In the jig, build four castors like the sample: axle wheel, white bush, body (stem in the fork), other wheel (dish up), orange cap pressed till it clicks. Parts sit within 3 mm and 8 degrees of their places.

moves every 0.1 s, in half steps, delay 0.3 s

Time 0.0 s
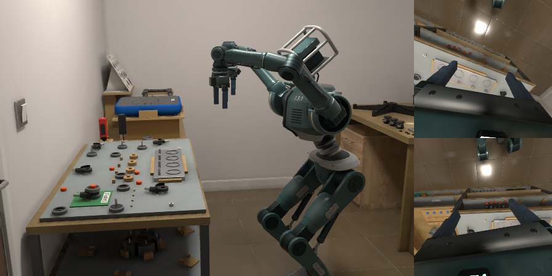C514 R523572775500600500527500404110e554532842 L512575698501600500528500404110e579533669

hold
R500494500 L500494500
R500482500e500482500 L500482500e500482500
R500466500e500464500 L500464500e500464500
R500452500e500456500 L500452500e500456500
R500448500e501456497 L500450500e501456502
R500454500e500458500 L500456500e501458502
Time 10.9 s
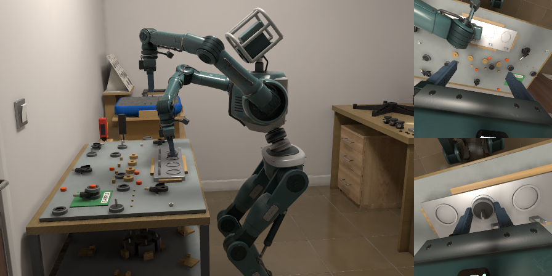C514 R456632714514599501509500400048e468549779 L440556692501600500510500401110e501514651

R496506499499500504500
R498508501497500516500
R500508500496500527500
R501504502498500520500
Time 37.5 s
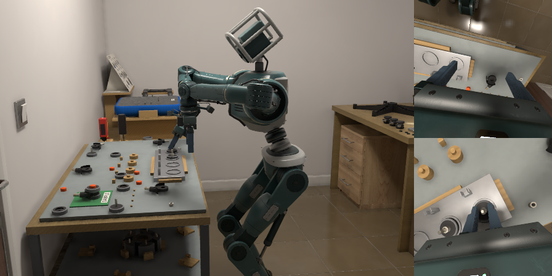C514 R452631739451587508517500599029e470552801 L481605640501600500510500401110e539550594

R500474500 L484494484501476496460
R500446506500502500500 L468490467502450493460
R505436532499510498500e521458537 L458500457504436492460
R510444562499518498500e530462557 L455512454506430492500
R514456584499524496500e538476574 L452518453506430492500
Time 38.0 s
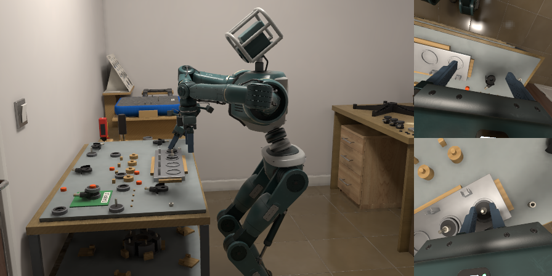C514 R452627739451587508517500599029e471549803 L478604638503600501523500403101e538549595

R514468597501530496500e542488581 L453516455506430492500
R515474600501532496500e547496581 L455516456508430493500
R518476602499532496500e555498583 L458516457509430495500e484514501
R517476600499534496500e561500579 L459516459509430497500
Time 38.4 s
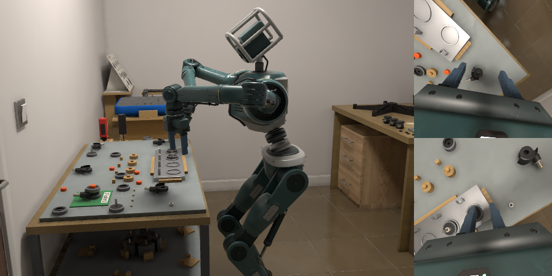C514 R454616753455588514531500595029e479543818 L468606628508599507568500427066e533549596

R516474598499534496500 L459514459509430497500
R517474600498530494500 L459514461510430499500
R516476598499528496500 L459514461511430501500
R514478584499524498500 L461514460511430502500
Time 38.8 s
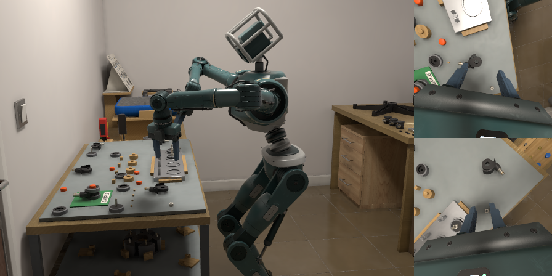C514 R458611775462590524554500584029e493543836 L459610619505598518596500473066e529551597

R510482566501516497500 L461514460510430503500e502504499
R504490537501508497500 L461514460510430505500e502500499
R500498513 L459512461509430508500
L461514458509430508500
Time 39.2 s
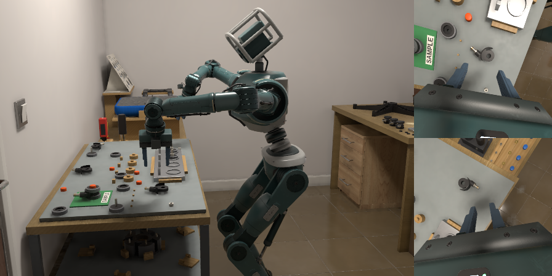C514 R462606795470591528569500573029e508550849 L450613611493596526597500526066e528553597

L461516460509430508500
L459516459507430508500
L459516459505430509500e497512499
L456516458504430511500
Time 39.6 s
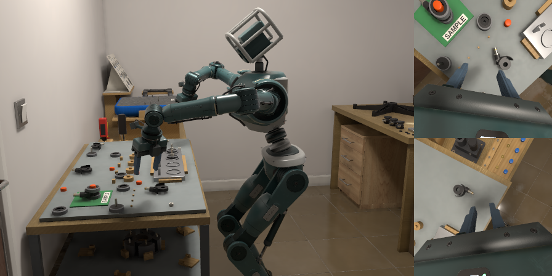C514 R462605798471591529570499571029e509550850 L441616602475594525570500572066e528555597

L455516454504430511500
L452516453501430510500e476506510
L450518453499430511500
L454526457499436511500
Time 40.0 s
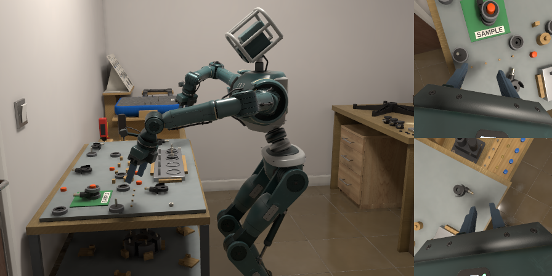C514 R462605798471591529570499571029e509550850 L431620593459591510523499597066e526557597

L461528460499446509500e460514520
L477518476497466505500e477516512
hold
L500500500
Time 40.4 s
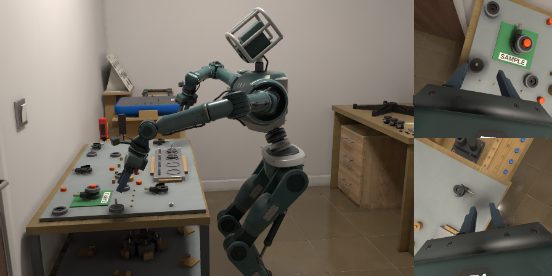C514 R462605798471591529570499571029e509550850 L421625583453587488474499597066e518559601

hold
L500504500
L501520497502500499500
L502538493
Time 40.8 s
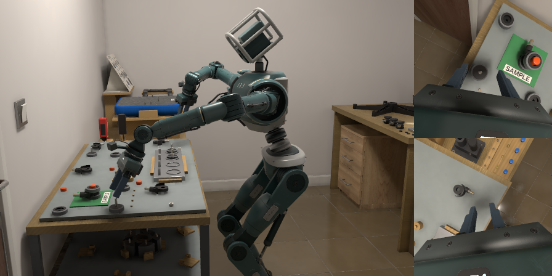C514 R462605798471591529570499571029e509550850 L419626581453587482464500593066e517560602

L503546495501500497500
L502546499
L500536500
L500524500
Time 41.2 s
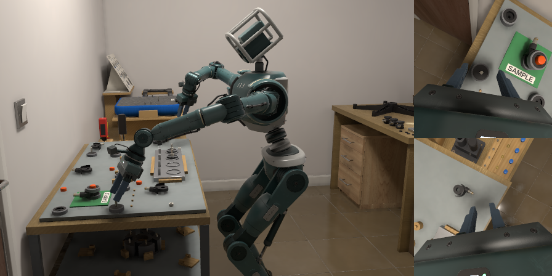C514 R462605798471591529570499571029e509550850 L419632580454587483464499593066e515563602

L500510500
hold
L500500500
hold
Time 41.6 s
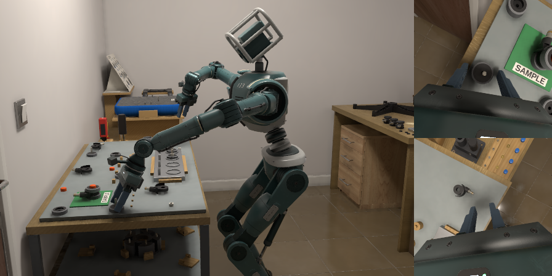C514 R462605798471591529570499571029e509550850 L419639580454587483464499593066e514565603

L500500500500500500460
L500500500500500500460
L500500500500500500460
L500500500500500500460
L500500500500500500490
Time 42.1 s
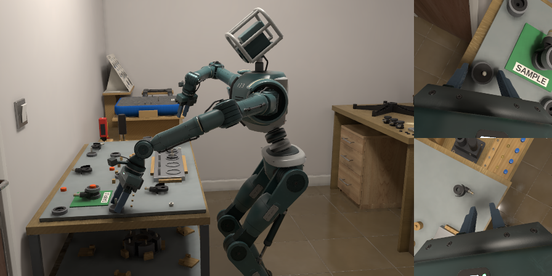C514 R462605798471591529570499571029e509550850 L419639580454587483464499593056e514565603

L500500500500500500490
L500500500500500500490
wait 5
L500474500
L500448506
L498440537
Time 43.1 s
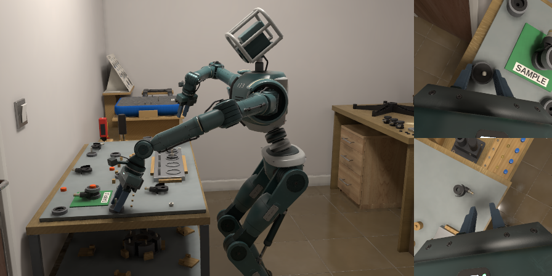C514 R462605798471591529570499571029e509550850 L419639580454587483464499593048e514565603

L496450569501500497500
R500500500 L496464588501500496500e496466506
L499478596501500496500e492470509
L506486599503500495500e494484506
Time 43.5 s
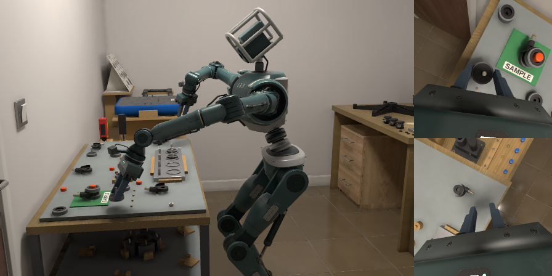C514 R462605798471591529570499571029e509550850 L419627588455588483464499593048e516559602

L514490599e497492503
L519490599503500497500
L526490597503500495500
L534490594503500495500
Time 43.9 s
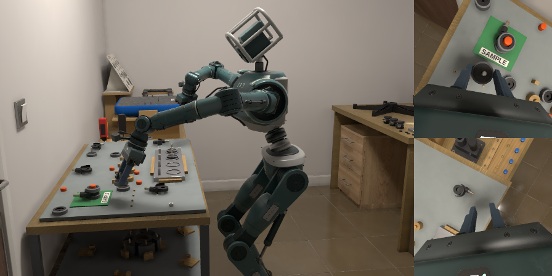C514 R462605798471591529570499571029e509550850 L421624609457589484464500593048e515555603

L540488592503500495500
L547490588503500495500
L554490585503500495500
L561494579503500495500e498480507
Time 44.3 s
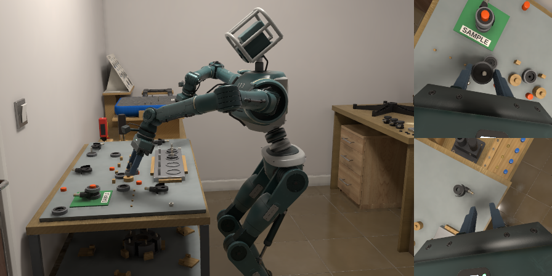C514 R462605798471591529570499571029e509550850 L428621629460591485464500593048e514552604

L566498575501500496500
L571502571501500496500
L574506568503500495500
L576516561503500495500
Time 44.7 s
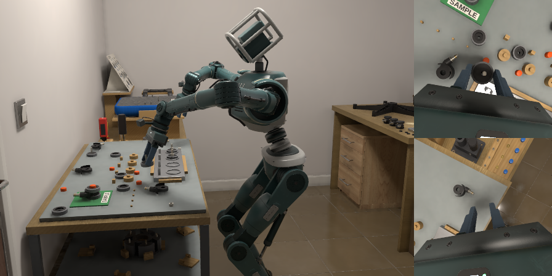C514 R462605798471591529570499571029e509550850 L441620647463592485464500593048e514548606

L575528553
L550544534501500497500e485510507
L524552515e484512508
L508536506
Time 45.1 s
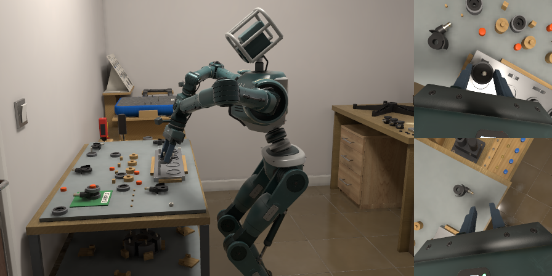C514 R462605798471591529570499571029e509550850 L458623660465593486464500593048e512549606

hold
L500502500
hold
hold
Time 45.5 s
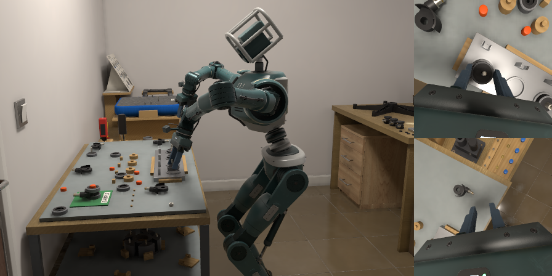C514 R462605798471591529570499571029e509550850 L461630662466593486463500593048e510551608

L500502500
L499506498
L499508498
L500508500
L498506501
L497506499499500503500
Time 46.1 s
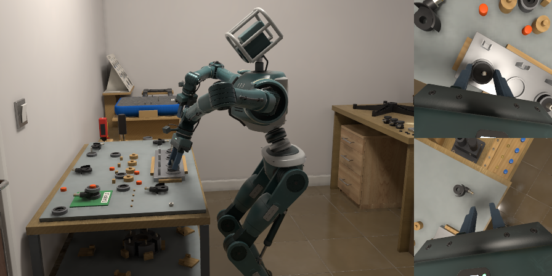C514 R462605798471591529570499571029e509550850 L461631662466593486464500593048e510551608

L499508498494500515500
L502508499491500524500
L501504502493500517500
L500502500497500505500
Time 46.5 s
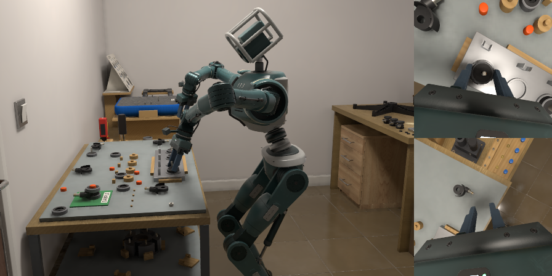C514 R462605798471591529570499571029e509550850 L460633662464592486464500593048e509553608

L500502500
L500502500
L500502500500500500516
hold
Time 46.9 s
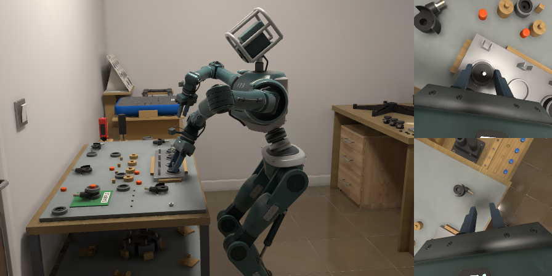C514 R462605798471591529570499571029e509550850 L460634662455587482464500593048e508554608

hold
hold
hold
hold
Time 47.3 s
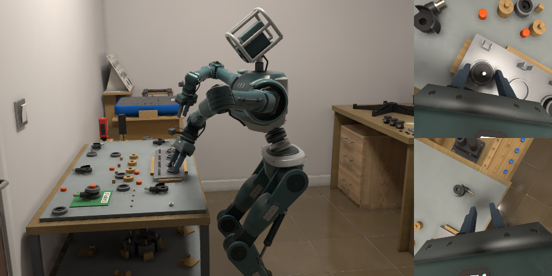C514 R462605798471591529570499571029e509550850 L460634662455587482464500593064e508554608

L500470500500500500467
L497440497500498500500e519464494
L487428479500488500500
L475432458500474500500
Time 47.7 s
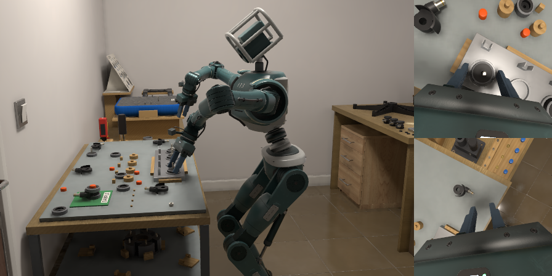C514 R462605798471591529570499571029e509550850 L460631662455587482463500593064e509553608

L462454431500460500500
L457478411500450500500
L462500401500444500500e505502496
L472514398498442501500e499506498
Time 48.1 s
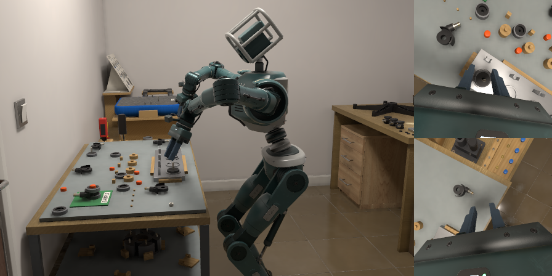C514 R462605798471591529570499571029e509550850 L455618653458587474447500585031e514547606

L484518396498440501500e503512495
L496520394500438500500e504514494
L508520394500438500500
L519520394498438501500
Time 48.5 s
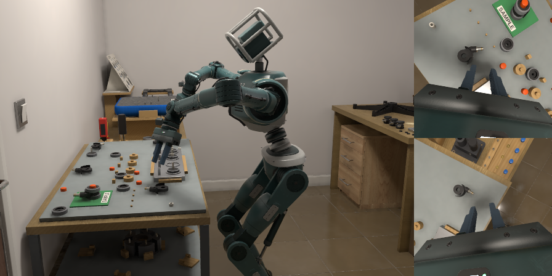C514 R462605798471591529570499571029e509550850 L449619631474587459416500554031e515549604

L531520399498440501500e518530483
L541522404497442499500e521530482
L548526410499444498500
L550532417500448500500
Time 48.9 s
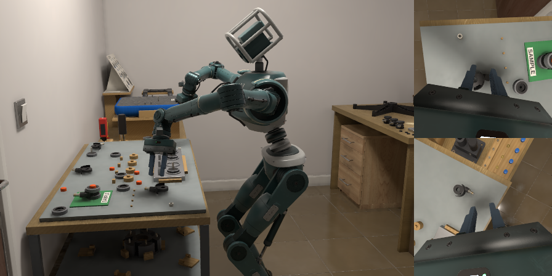C514 R462605798471591529570499571029e509550850 L453624608495587451401500510031e518553601

L550534430498458501500
L543532445498468501500
L522518471500482500500
L506506492
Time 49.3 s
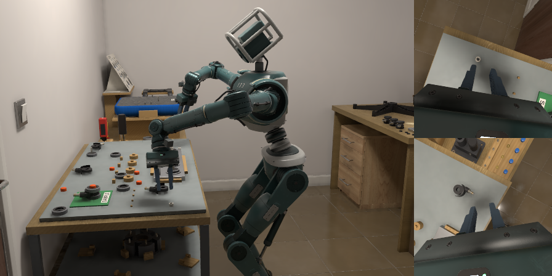C514 R462605798471591529570499571029e509550850 L463631590515587453404501472031e524559598

hold
hold
L501516502
L501532502
L500530500
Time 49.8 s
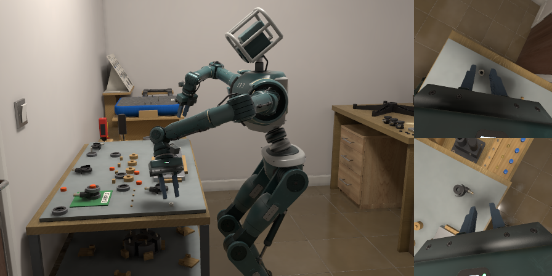C514 R462605798471591529570499571029e509550850 L466633586519587454407501464031e525560597

L500518500
L500510500
L500504500
hold
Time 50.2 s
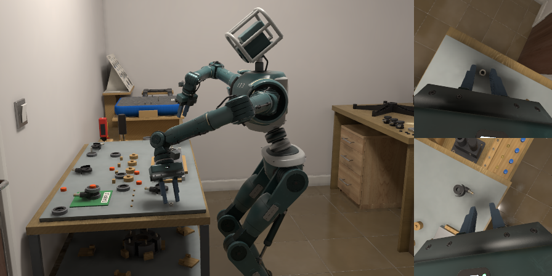C514 R462605798471591529570499571029e509550850 L466638586519587454407501464031e524562598

hold
hold
L500500500498500501469
hold
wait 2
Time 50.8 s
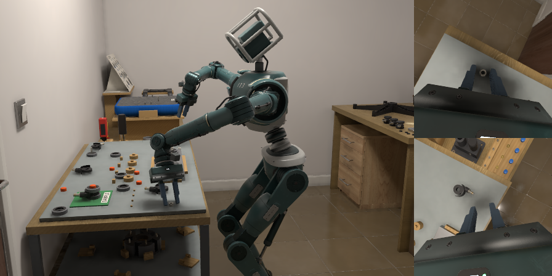C514 R462605798471591529570499571029e509550850 L466639586518587454407501464031e524562598

hold
hold
hold
hold
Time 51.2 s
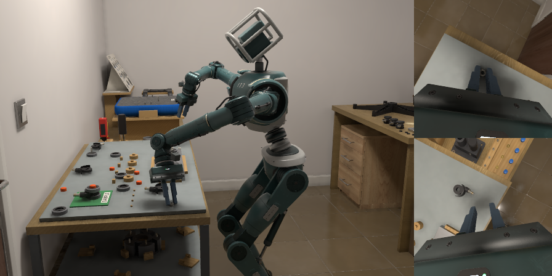C514 R462605798471591529570499571029e509550850 L466639586518586453407500464014e524562598

L494474513500504500500
L487450530500508500500
L479442556500512500500
L471448577500516500500
L470456591500518500500
L473466596502518499500
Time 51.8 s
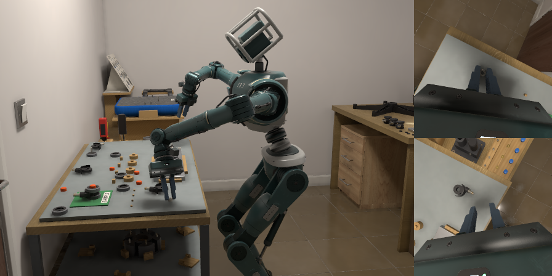C514 R462605798471591529570499571029e509550850 L465632591516587453405500468014e523559598

L478474598502520499500
L484478601500522500500e459480529
L489480603499522498500e455480534
L495480603501520497500e455484536
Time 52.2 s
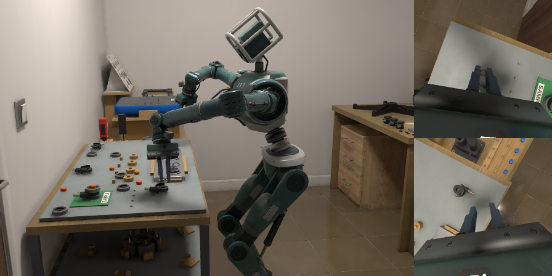C514 R462605798471591529570499571029e509550850 L458623611509587451402500482014e515556603

L501480603502520499500e461484534
L507482601501520502500e460484539
L513494601500520500500e459490541
L519506599502518499500e457496546
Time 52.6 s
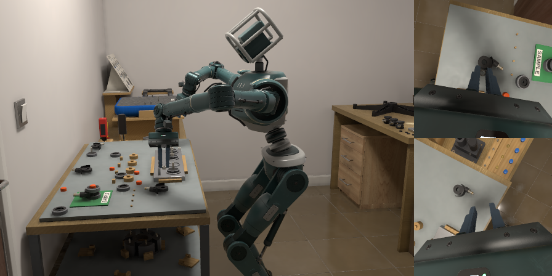C514 R462605798471591529570499571029e509550850 L457618633502586450400501498014e506551611

L519520582502514499500
L517530564502510499500
L510522535
L501508510500502500500
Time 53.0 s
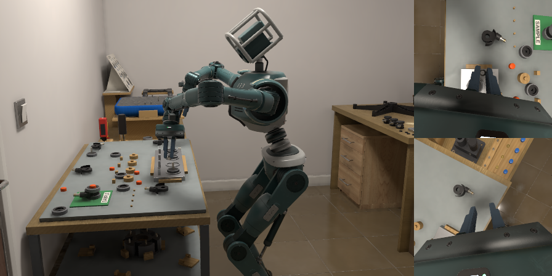C514 R462605798471591529570499571029e509550850 L460618655494586450401500512014e497550620

L500500500
hold
L500500500
L499504498
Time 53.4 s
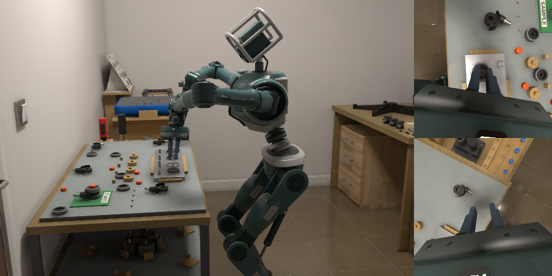C514 R462605798471591529570499571029e509550850 L462622661493587450401501516014e494552623

L499510498
L499514498
L498516501
L500524500
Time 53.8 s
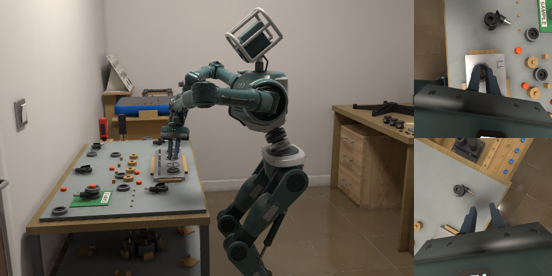C514 R462605798471591529570499571029e509550850 L462622661493587450401501516014e494552623

L500532500
L500530500
L500522500
L500512500
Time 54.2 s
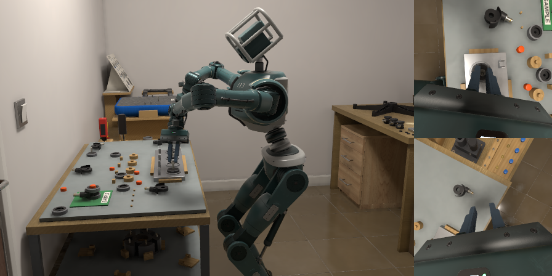C514 R462605798471591529570499571029e509550850 L462627661493587450401501516014e493555623

hold
hold
L500502500499500498515
hold
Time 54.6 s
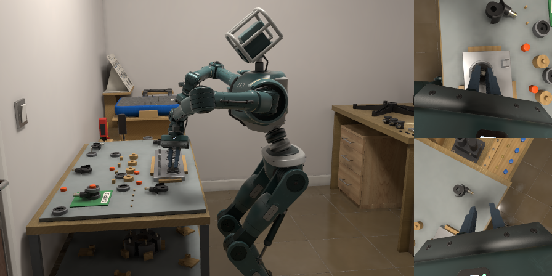C514 R462605798471591529570499571029e509550850 L462630661492586450401501516014e493557624

hold
hold
hold
hold
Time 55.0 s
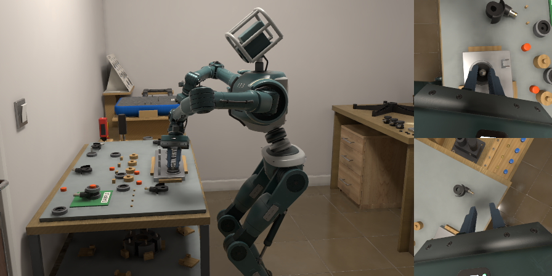C514 R462605798471591529570499571029e509550850 L462631661493586450401501516029e493557624

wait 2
L500472500500500500536
L499446496502502499500
L495438472510512499500
L492448446520524495500
L488466426525532494500
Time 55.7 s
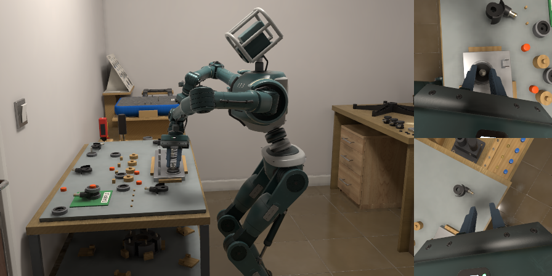C514 R462605798471591529570499571029e509550850 L461627661493587450401501516034e494554623

L486490416528536490500e594510422
L486512414530540488500e591520433
L486528416531542485500e574528452
L484536417528540484500
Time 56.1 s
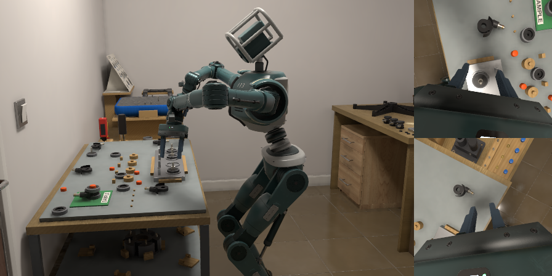C514 R462605798471591529570499571029e509550850 L459617649489594466406501535065e512553606

L486540420524538483500
L488542434518532485500
L491540450513524489500
L495524474506512494500
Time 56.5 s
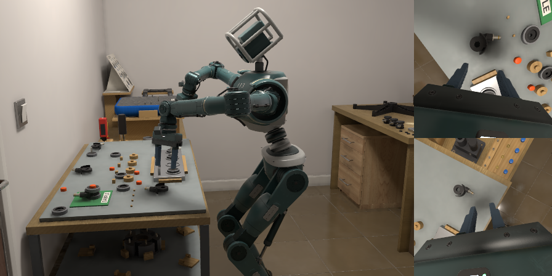C514 R462605798471591529570499571029e509550850 L456624630494599492421500561065e524559598

hold
hold
hold
L500522500500502500500
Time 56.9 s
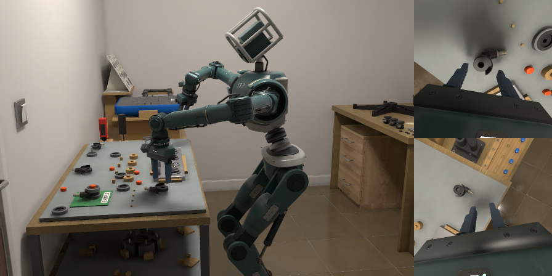C514 R462605798471591529570499571029e509550850 L455630622501600501430500571065e524561598

L500542500
L502542499
L500526500
L500512500
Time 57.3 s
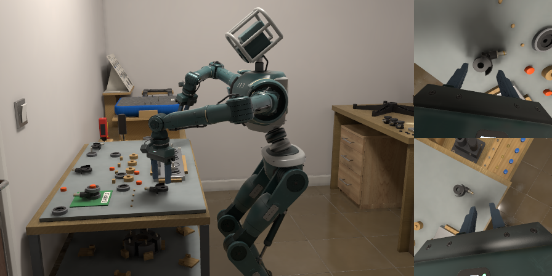C514 R462605798471591529570499571029e509550850 L455633622501600501431500572065e523563598

hold
hold
L500500500500500500460
L500500500500500500460
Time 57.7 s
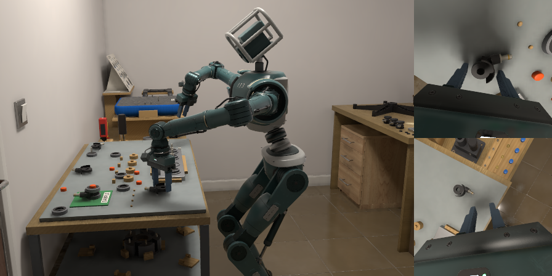C514 R462605798471591529570499571029e509550850 L455638622501600501431500572065e523564598

L500500500500500500460
L500500500500500500460
L500500500500500500490
L500500500500500500490
L500500500500500500490
